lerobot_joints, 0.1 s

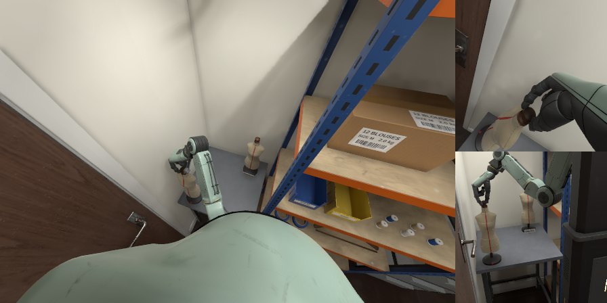R joints -39 16 111 29 -100 -40, 405 400 386, 0 0 -100, -1 100 0, 1, tips 2 42 149, 37 71 151, 8 53 83, -13 51 74. Torso joints 832. Base. Head 21 52. Camera 100 27 1085, 57 22 -79, 36 -93 0
{"j1.pos": -38.9, "j2.pos": 15.5, "j3.pos": 110.7, "j4.pos": 28.5, "j5.pos": -99.9, "j6.pos": -40.0, "grip.pos": 1, "thumb_x.pos": 2.3, "thumb_y.pos": 42.0, "thumb_z.pos": 149.0, "index_x.pos": 37.0, "index_y.pos": 71.0, "index_z.pos": 150.5, "middle_x.pos": 8.2, "middle_y.pos": 53.4, "middle_z.pos": 82.6, "ring_x.pos": -13.3, "ring_y.pos": 50.5, "ring_z.pos": 73.8, "t1.pos": 832.4, "forward.pos": 0.0, "left.pos": 0.0, "turn_left.pos": 0.0, "pan.pos": 21.0, "tilt.pos": 52.5}

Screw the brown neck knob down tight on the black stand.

{"j1.pos": -38.9, "j2.pos": 15.5, "j3.pos": 110.7, "j4.pos": 28.5, "j5.pos": -100.0, "j6.pos": -40.0, "grip.pos": 0, "thumb_x.pos": 13.4, "thumb_y.pos": 46.9, "thumb_z.pos": 148.5, "index_x.pos": 32.4, "index_y.pos": 63.6, "index_z.pos": 148.4, "middle_x.pos": 8.2, "middle_y.pos": 53.4, "middle_z.pos": 82.9, "ring_x.pos": -13.3, "ring_y.pos": 50.5, "ring_z.pos": 73.5, "t1.pos": 832.4, "forward.pos": 0.1, "left.pos": 0.0, "turn_left.pos": 0.0, "pan.pos": 21.0, "tilt.pos": 52.5}
